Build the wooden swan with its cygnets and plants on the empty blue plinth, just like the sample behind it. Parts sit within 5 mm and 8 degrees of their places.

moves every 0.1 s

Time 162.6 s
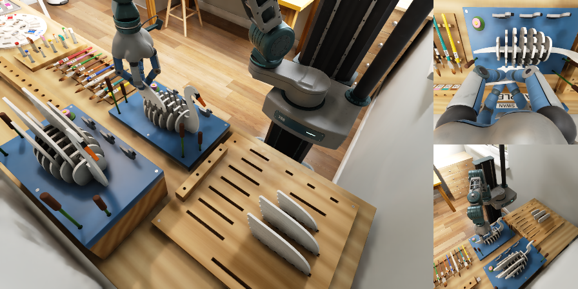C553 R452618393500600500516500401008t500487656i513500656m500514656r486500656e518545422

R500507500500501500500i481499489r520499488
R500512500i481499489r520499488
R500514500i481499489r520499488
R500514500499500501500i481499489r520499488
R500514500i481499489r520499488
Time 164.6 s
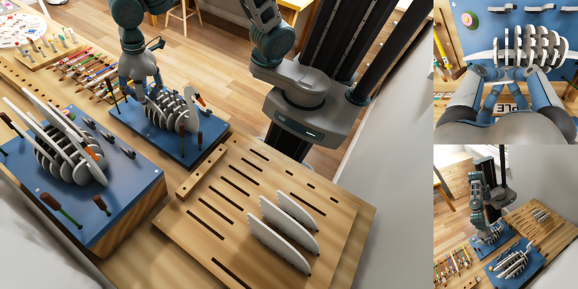C553 R452632393499600499515499401018t500482657i518500657m500518657r482500657e516547422

Rm500507500r493500500
Rt500497500i503500500m500503500r497500500
R500495500m500500501
R500486500t500501501
R502481497
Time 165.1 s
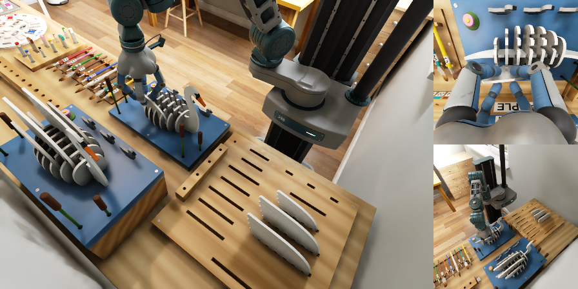C553 R452629393499600499515499401031t500475657i525500657m500525657r475500657e517546422

R507481493
R514480484
R524476474
R532474466
R537473462
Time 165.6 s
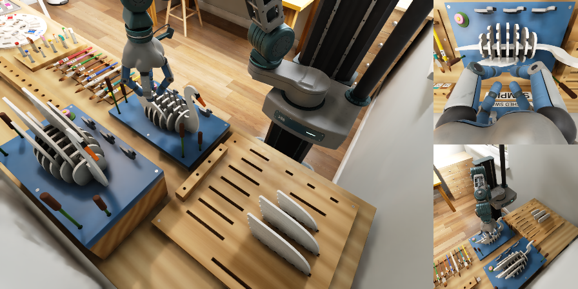C553 R462617382499600499515499401030t500476658i524500657m500525658r475500657e524541420

R541477461501500499500
R544482460
R547489461
R549496463
R550503465e513498496
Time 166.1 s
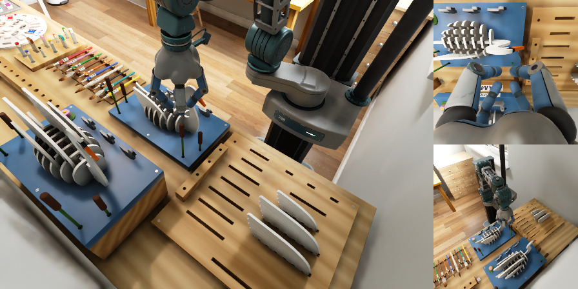C553 R487609362499600500515500401030t500476658i524500657m500525658r475500657e535537415

R550509466e510500495
R550513467
R550515466
R550516466
R550516467
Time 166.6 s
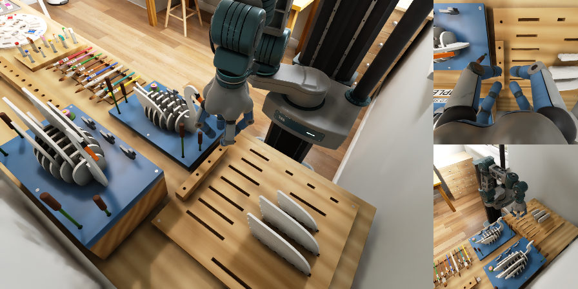C553 R514616344499600500515500401030t500476658i524500657m500525658r475500657e541537410

R549516466
R549516466
R549515465500499499500
R549515466
R547515466
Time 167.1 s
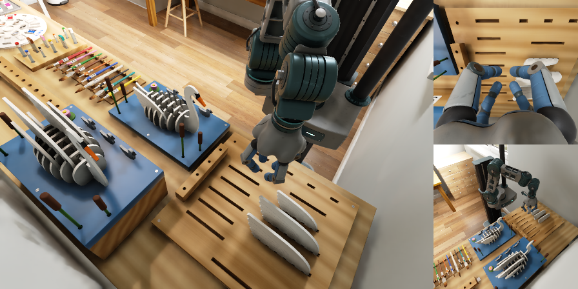C553 R541624326500600501515501401030t500476658i524500657m500525658r475500657e544538395

R545514467
R538513472e510509472
R527510480e508509480
R514506490
R505503496
